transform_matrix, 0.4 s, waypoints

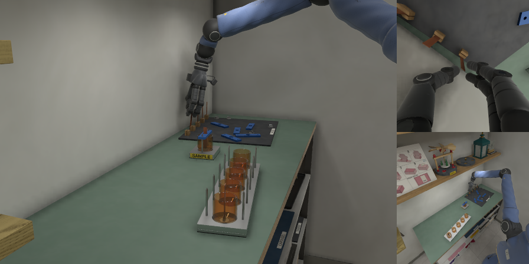R 357 -1088 94, 24 -4 -97, 17 99 0, 13, tips 0 -18 176, 15 17 178, -15 17 178. Base. Camera 1081 323 415, -46 -85 -25, -88 47 0
matrix: -0.955 0.170 0.242 0.357 0.165 0.985 -0.040 -1.088 -0.246 0.002 -0.969 0.094; gripper: 0.013; thumb: 0.000 -0.018 0.176; index: 0.015 0.017 0.178; middle: -0.015 0.017 0.178
base: 0.000 0.000 0.000

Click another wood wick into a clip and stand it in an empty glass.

matrix: -0.955 0.170 0.242 0.357 0.165 0.985 -0.040 -1.088 -0.245 0.002 -0.970 0.094; gripper: 0.000; thumb: 0.000 -0.010 0.177; index: 0.015 0.011 0.178; middle: -0.015 0.011 0.178
